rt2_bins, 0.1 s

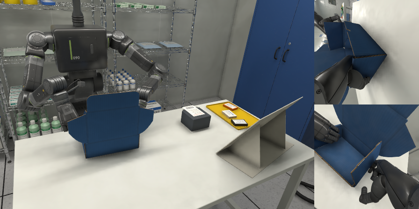R 491 -139 79, -22 13 -97, 97 16 -20, 30, tips 16 16 107, 16 77 107, 6 44 75, -10 40 66, -22 39 60. L 570 107 25, 66 3 -75, 3 100 7, 4, tips 12 -38 123, 21 -57 123, 4 -57 124, -12 -57 121, -27 -58 109. Base. Camera 1401 -261 658, -77 45 -45, 47 88 6

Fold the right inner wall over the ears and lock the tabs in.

0 129 131 136 125 128 129 175 128 128 128 128 128 128 128 128 128 128 128 128 128 128 128 128 128 128 128 128 128 255 128 128 128 128 128 128 128 128 128 128 128 128 128 128 128 128 128 128
